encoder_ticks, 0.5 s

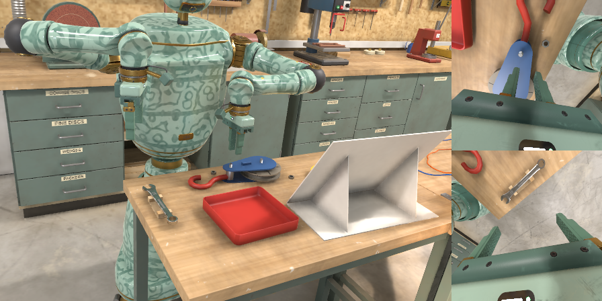R joints 132 62 -109 115 143 -112 28, 438 -296 244, 1 1 -100, 87 -50 0, 110. L joints 93 27 -91 123 116 -109 41, 373 68 99, 1 -1 -100, -100 0 -1, 29. Torso joints 274. Base. Camera 1382 -643 622, -76 51 -40, 52 85 8
3545,2753,809,3359,3678,775,2364,110,3100,2358,1012,3447,3370,810,2513,29,274,0,0,2048

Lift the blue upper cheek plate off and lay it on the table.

3546,2751,809,3359,3679,774,2366,110,3107,2425,1037,3439,3400,788,2396,29,273,0,0,2048
